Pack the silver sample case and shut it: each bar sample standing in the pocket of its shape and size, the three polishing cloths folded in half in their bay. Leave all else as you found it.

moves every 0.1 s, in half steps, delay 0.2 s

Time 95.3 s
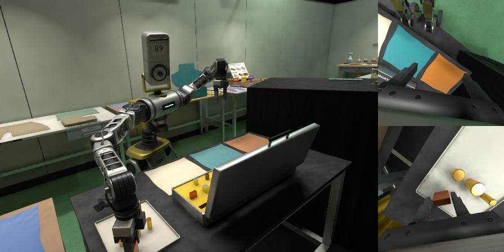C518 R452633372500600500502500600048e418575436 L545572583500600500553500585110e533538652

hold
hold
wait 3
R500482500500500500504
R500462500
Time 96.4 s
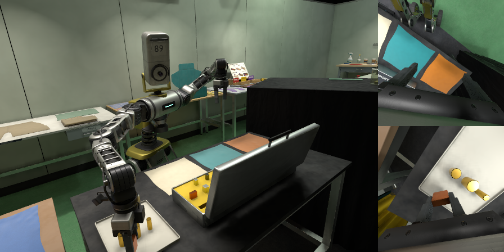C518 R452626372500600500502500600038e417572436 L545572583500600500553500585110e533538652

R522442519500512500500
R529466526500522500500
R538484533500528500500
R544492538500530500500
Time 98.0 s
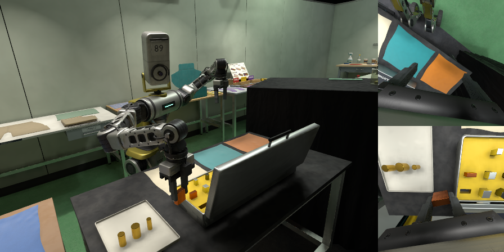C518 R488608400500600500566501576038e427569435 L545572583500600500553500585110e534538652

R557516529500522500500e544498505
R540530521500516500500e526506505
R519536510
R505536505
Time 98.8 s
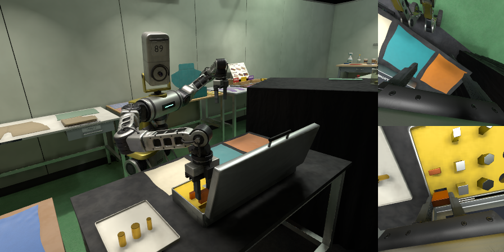C518 R506617409500600500580500560038e440573436 L545572583500600500553500585110e533538652

hold
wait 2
R500500500
R498502500
R498504500
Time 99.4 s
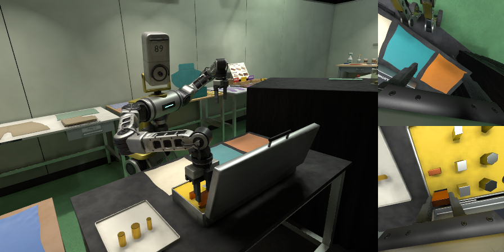C518 R506619409500600500580500560038e440573437 L545572583500600500553500585110e533538652

R500504500
R500506500
R500506500
R500506500
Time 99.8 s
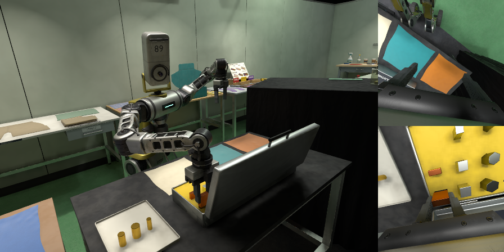C518 R506620409500600500580500560038e439574437 L545572583500600500553500585110e533538652

R500506500
R500508500
R500508500
R500510500
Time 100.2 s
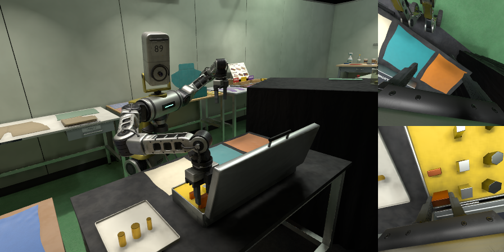C518 R506621409500600500580500560038e439574437 L545572583500600500553500585110e533538652

R500510500
R500508502
R500504502
hold
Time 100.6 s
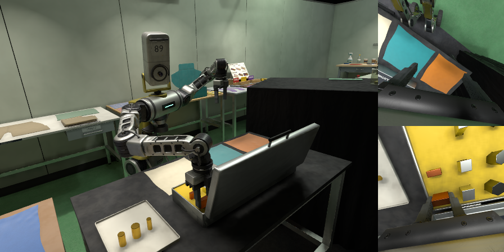C518 R506624409500600500580500560038e439576437 L545572583500600500553500585110e533538652

hold
hold
R500500500500500500510
R500500500500500500508
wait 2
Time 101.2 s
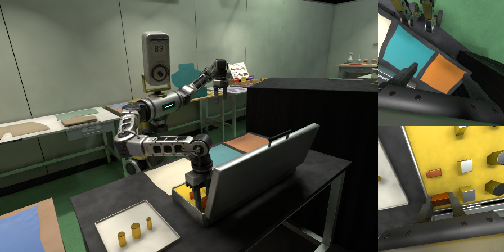C518 R506624409500600500580500560046e439576437 L545572583500600500553500585110e533538652

hold
hold
R500486500
R500472500
R496456500
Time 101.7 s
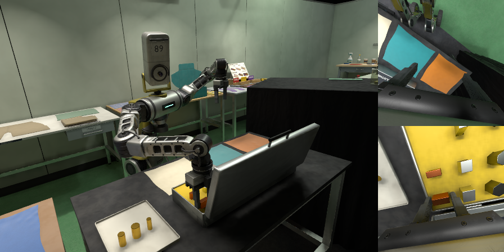C518 R505624409500600500580500560046e439576437 L545572583500600500553500585110e533538652

R486448496500500500495
R459460491
R433482486500500500491
R420498480
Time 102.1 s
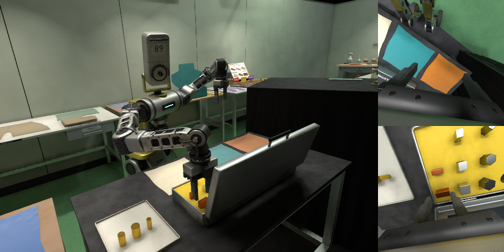C518 R503615409500600500580500560041e438573436 L545572583500600500553500585110e533538652

R418504482500500500496
R418506482e425488501
R416506482500500502496e429488505
R416506482
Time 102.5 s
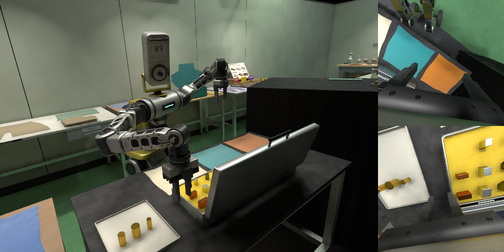C518 R486614405501600499580500560033e424572435 L545572583500600500553500585110e533538652

R418506482502500500496
R420510480
R426518483
R451536490
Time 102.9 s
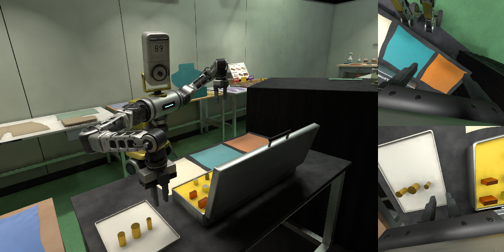C518 R468615401500600500580500560025e408570437 L545572583500600500553500585110e534538652

R476552495
R492558497
R498552498
R500540500
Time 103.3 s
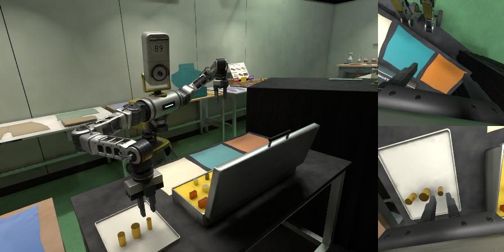C518 R459624399500600500580500560025e400570440 L545572583500600500553500585110e533538652

R500528500
R500518500
R500514500
hold
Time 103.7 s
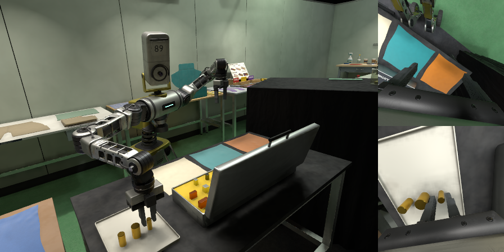C518 R459632399500600500580500560025e400571440 L545572583500600500553500585110e534538652

hold
hold
R502500500500500500485
hold
R500500500
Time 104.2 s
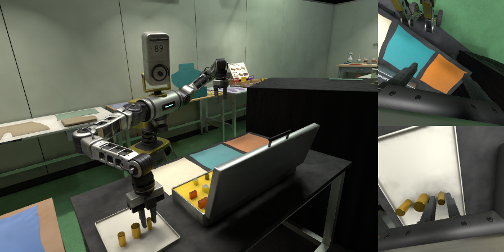C518 R459633399500600500580500560025e400572440 L545572583500600500553500585110e533538652

hold
R500500500500500500494
R500500500500500500504
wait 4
R500482500
R500460500
R500436500
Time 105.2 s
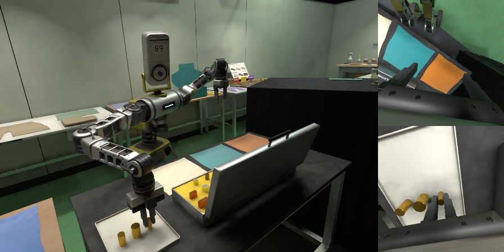C518 R459633399500600500580500560015e400572440 L545572583500600500553500585110e533538652

R500422502
R503416504
R513422512
R533442530
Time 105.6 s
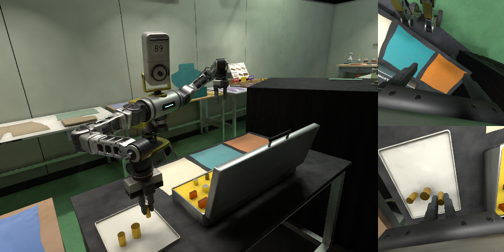C518 R459619399500600500580500560015e400570440 L545572583500600500553500585110e533538652

R551466546
R560486556
R561496558e531498490
R561500558
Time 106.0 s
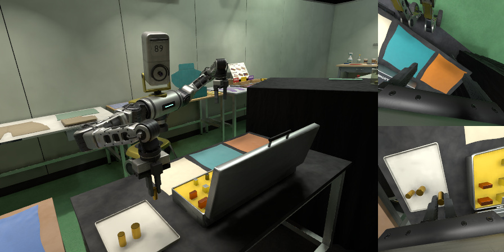C518 R467608406500600500580500560015e403569438 L545572583500600500553500585110e533538652

R563500558
R563500560
R561500560
R561500558
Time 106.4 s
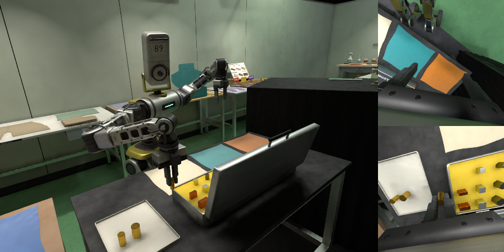C518 R481608419500600500580500559015e411570436 L545572583500600500553500585110e534538652

R563500558
R563500558
R561500558
R561500558e562498503
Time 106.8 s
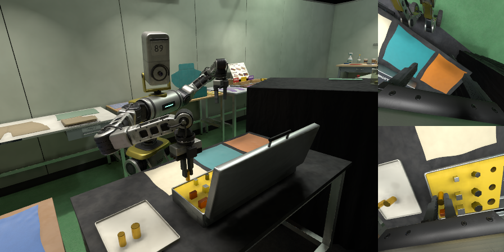C518 R494608432500600500580500559015e423571435 L545572583500600500553500585110e534538652

R563500560
R563498560
R561500558
R561500558e565484516
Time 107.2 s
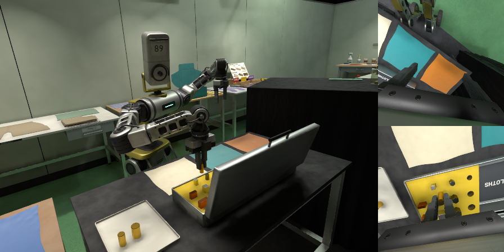C518 R508608445500600500580500560015e437572436 L545572583500600500553500585110e534538652

R560502556e558478517
R549514546
R534532534
R518540516
